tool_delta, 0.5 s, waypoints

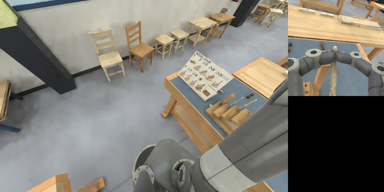R 847 445 204, 94 29 20, 28 -25 -93, 0, tips 0 -14 158, 30 100 174, 0 9 160, -30 101 174. Base. Camera 866, 0 84 54, 100 0 0

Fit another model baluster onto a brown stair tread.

R435390476502532527500t500503498i500501500m500495496 B500500500
